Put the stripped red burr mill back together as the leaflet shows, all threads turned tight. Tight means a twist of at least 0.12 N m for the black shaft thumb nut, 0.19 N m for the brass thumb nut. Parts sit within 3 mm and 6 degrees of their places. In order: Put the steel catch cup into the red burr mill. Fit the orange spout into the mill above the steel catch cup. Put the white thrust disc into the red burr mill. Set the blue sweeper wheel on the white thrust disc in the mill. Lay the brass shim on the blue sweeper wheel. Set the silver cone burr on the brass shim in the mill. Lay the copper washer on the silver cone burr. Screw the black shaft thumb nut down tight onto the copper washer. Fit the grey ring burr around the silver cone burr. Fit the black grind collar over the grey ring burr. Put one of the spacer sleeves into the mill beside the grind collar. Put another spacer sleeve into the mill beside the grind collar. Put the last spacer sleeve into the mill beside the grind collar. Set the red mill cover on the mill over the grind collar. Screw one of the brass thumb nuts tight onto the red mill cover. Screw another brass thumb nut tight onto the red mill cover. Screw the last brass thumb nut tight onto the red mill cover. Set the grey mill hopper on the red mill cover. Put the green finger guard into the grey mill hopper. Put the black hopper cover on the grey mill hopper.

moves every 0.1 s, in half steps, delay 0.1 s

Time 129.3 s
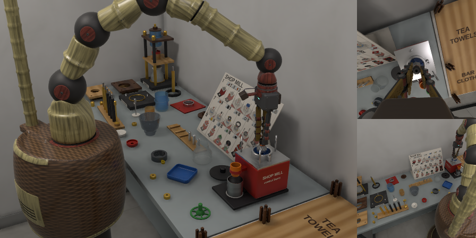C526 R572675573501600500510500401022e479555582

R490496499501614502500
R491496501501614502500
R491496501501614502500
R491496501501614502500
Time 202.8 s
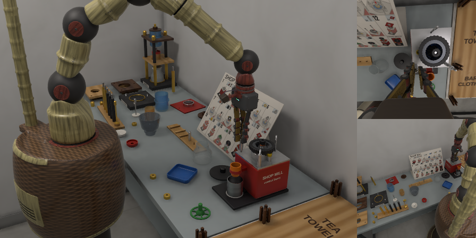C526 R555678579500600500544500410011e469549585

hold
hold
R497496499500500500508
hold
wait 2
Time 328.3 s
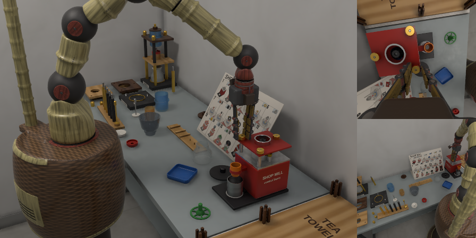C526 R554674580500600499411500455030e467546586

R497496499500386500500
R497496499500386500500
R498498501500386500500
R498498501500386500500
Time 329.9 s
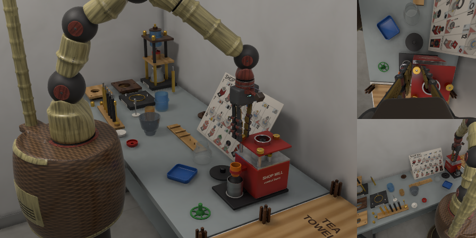C526 R555674580500600500578500562030e467546586

R497496499499394498500
R496496501499434498500
R496496501500476500500
hold
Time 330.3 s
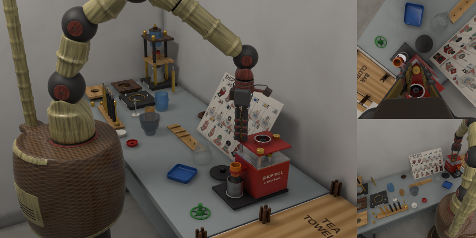C526 R555674580501600500529500596024e467546586

R497496499500500500500
hold
R497496499500500500492
hold
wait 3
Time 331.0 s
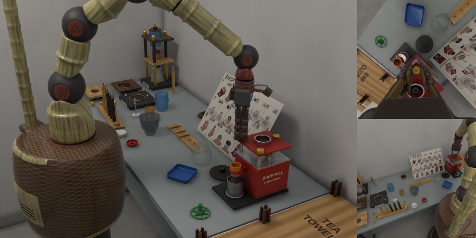C526 R555674580500600500528500596024e467546586

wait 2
R496496498500546500500
R497496499500592500500
R496496498500612500500
R496496498500614500500
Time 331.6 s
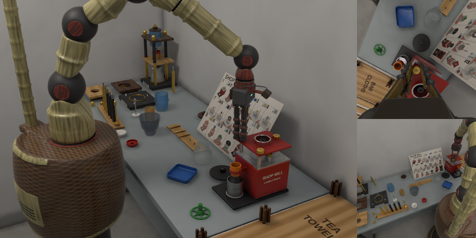C526 R555674580500600500557500582023e467546586

R496496498500614500500
R496496498500614500500
R495496496500614500500
R495496496498614501500
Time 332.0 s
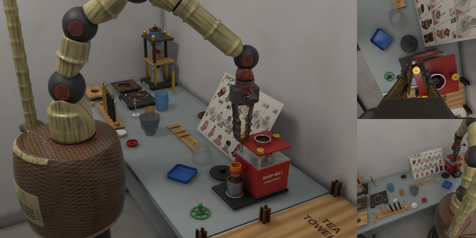C526 R555674580500600500599500513023e467546585

R493496497498614501500
R493496497498614501500
R493496497500614500500
R493496497500614500500
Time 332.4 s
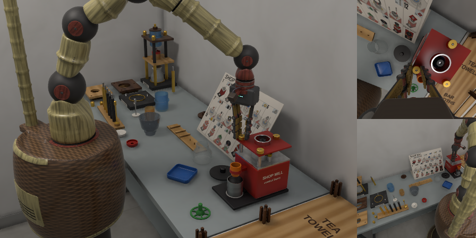C526 R555674580500600500576499435023e467546585

R493496497500614500500
R492496498499614503500
R492496498501614502500
R493496500500614500500
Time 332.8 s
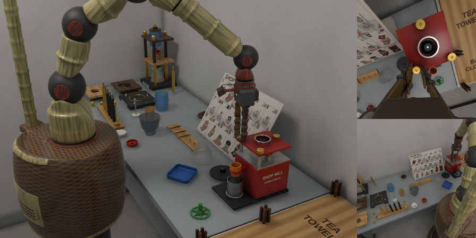C526 R555674580500600500503500400023e467546585

R493496500500614500500
R493496500501614502500
R493496500501614502500
R493496500500614500500
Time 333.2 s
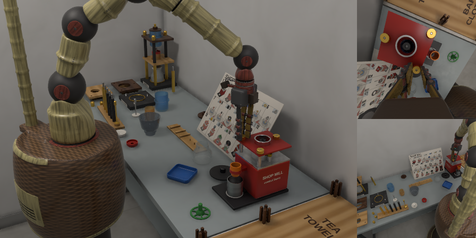C526 R555674580500600500428500430023e467546585

R493496500498614501500
R493496500500614500500
R493496500500614500500
R493496500501614502504
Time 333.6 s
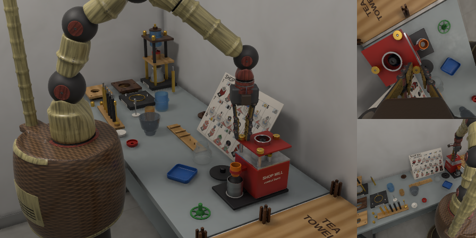C526 R555674580501600500400501506023e467546585

R493496500501614502500
R493496500500614500510
R493496500498614501507
R497496502500598500500
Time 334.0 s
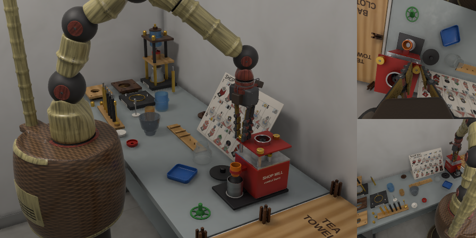C526 R554674580501600500438500578027e466546585

R500498500500522500500
R500498500500438500500
R497496499500394500500
R496496501500386500500
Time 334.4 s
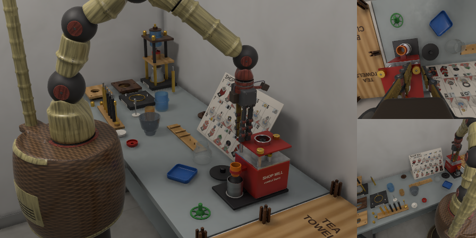C526 R554674580500600500454500589030e467546586

R494496499500386500500
R496496501500386500500
R497496499500386500500
R497496499500386500500
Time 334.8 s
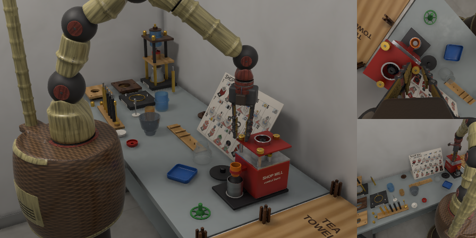C526 R554674580500600500406500535030e467546585

R497496499500386500500
R497496499500386500500
R497496499500386500500
R497496499500386500500
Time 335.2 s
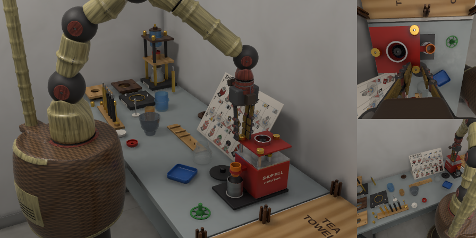C526 R554674580500600500416500445030e467546585

R499496498500386500500
R499496498500386500500
R497496499500386500500
R497496499500386500500
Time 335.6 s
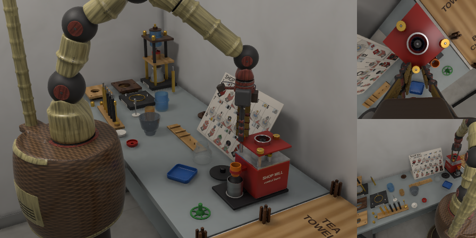C526 R554674579500600500485500401030e467546585

R497496499500386500500
R498496501500386500500
R498496501500386500500
R498496501500386500500
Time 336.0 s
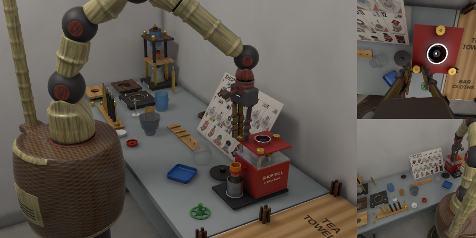C526 R555674579500600500563500422030e467547586

R497496499502386499500
R496496501502386499500
R496498501500386500500
R496498501500386500500
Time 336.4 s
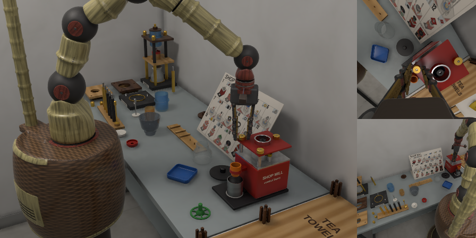C526 R555674579500600500600500495030e467546585

R498496501500386500500
R497496499500388500488
R496496501502388499500
R496496501502394499500
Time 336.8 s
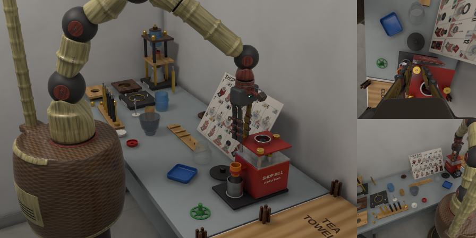C526 R555674580500600500571501570030e467547586

R497496499499432498500
R497496499499474498500
hold
hold
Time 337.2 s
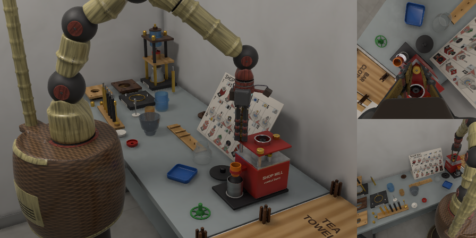C526 R555674580501600500528500596024e467546586

hold
R496496501500500500492
hold
hold
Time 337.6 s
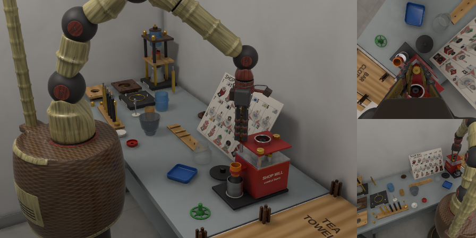C526 R555674580501600500528500596024e467546586

R497496499500546500500
R497496499500592500500
R497496499500612500500
R496496498500614500500
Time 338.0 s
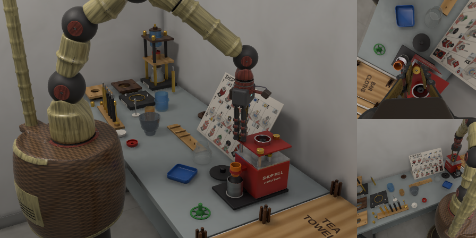C526 R555674580501600500548500588024e467546586

R496496498500614500500
R496496498500614500500
R495496496500614500500
R495496496500614500500
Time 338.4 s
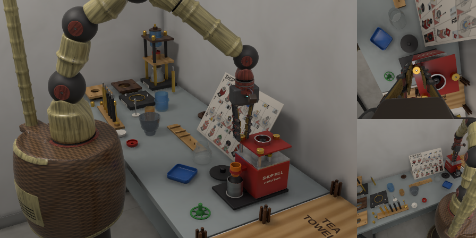C526 R555674580500600500599500513024e467546586

R495496496500614500500
R495496496500616500500
R493496497500616500500
R493496497498614501500
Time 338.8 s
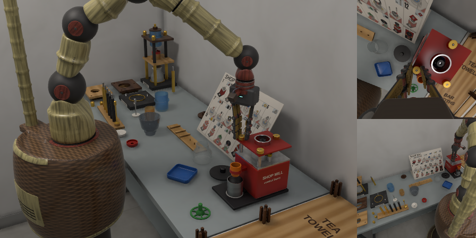C526 R555674580501600500576500435024e467546585

R493496497499614503500
R493496497501614502500
R492496498500614500500
R492496498500614500500
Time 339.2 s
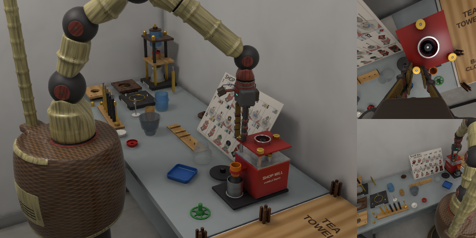C526 R555674580500600500503500400024e467546585

R492496498498614501500
R494496499501614502500
R494496499501614502500
R494496499500614500500
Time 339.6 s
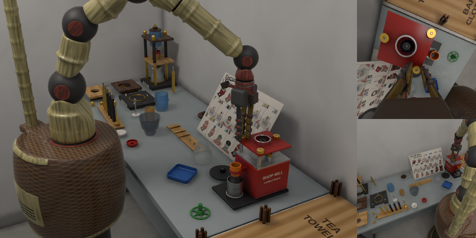C526 R555674580500600500436500423023e467546585

R494496499498614501500
R494496499500614500500
R494496499500614500500
R494496499500614500500
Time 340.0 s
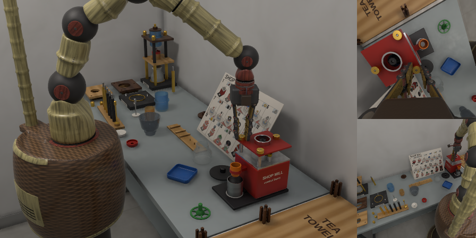C526 R555674580500600500400500507023e467546585

R494496499498614501500
R494496499498614501510
R494496499500614500507
R494496499500598500500
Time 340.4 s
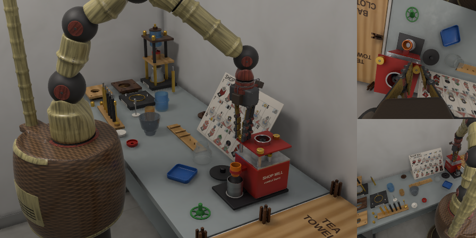C526 R555674580500600500438500578023e467546586

R494496499500522500500
R494496499500440500500
R496496501500398500500
R498496501498388501500
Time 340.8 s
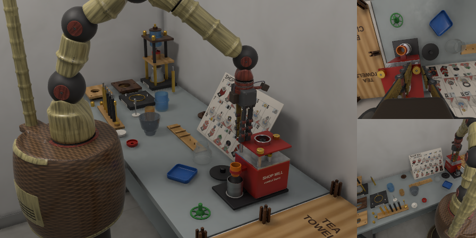C526 R554674579501600500463500593029e467546585

R498496501498388501500
R497496499500388500500
R496496498500388500500
R496496498500388500500
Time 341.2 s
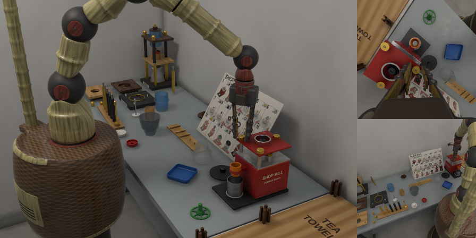C526 R554674580500600500407500537030e467546586

R497496499500388500500
R497496499500390500500
R497496499500390500500
R497496499500388500500
